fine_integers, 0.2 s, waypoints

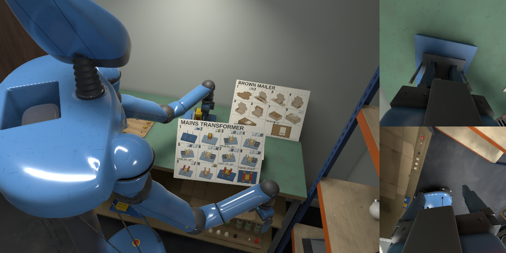R 590 -241 861, 0 0 -100, 0 -100 0, 94. L 643 437 911, 0 0 -100, -58 -81 0, 38. Base. Camera 34 -693 1936, 31 69 -65, 92 -38 4
59018,-24148,86117,31415,0,-14,9400,64275,43715,91059,29909,-9597,-17,3778,0,0,0

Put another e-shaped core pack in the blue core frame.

59013,-24125,86126,31411,0,-10,9400,64289,43726,91864,29890,-9564,14,3763,-45,-17,3
